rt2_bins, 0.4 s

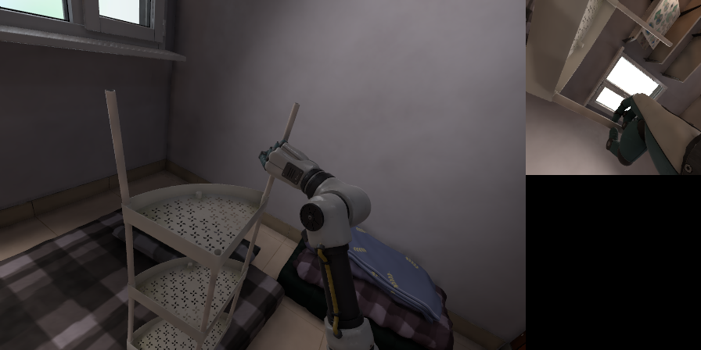R 793 -370 848, 91 -41 -2, 41 90 12, 0, tips 16 36 105, 19 58 108, 6 44 65, -9 41 58, -20 38 54. Base. Head -29 1. Camera 335 -47 1064, 75 -48 -45, -42 -88 24

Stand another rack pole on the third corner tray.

0 131 127 128 131 133 128 254 128 128 128 128 128 128 128 128 128 128 128 128 128 128 128 128 128 128 128 128
